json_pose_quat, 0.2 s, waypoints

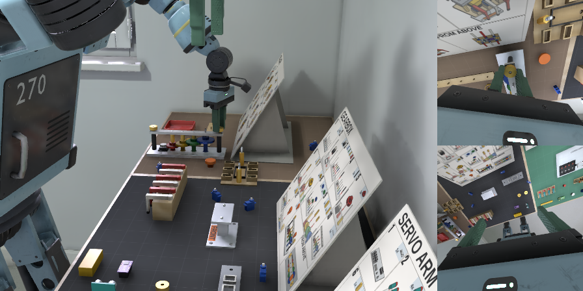R 430 -43 479, 0 0 -100, 0 -100 0, 110. L 289 609 96, -1 0 -100, -27 -96 0, 24. Base. Camera 650 -871 600, -22 91 -35, 97 24 0
{"right": {"position": [0.430, -0.043, 0.479], "rotation": [0.000, -1.000, 0.000, 0.000], "gripper": 0.110}, "left": {"position": [0.289, 0.609, 0.096], "rotation": [0.002, -0.990, 0.138, 0.004], "gripper": 0.024}, "base": [0.000, 0.000, 0.000]}

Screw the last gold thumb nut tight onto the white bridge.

{"right": {"position": [0.430, -0.043, 0.478]}, "left": {"position": [0.289, 0.609, 0.095], "rotation": [0.001, -0.929, 0.369, 0.005], "gripper": 0.013}}
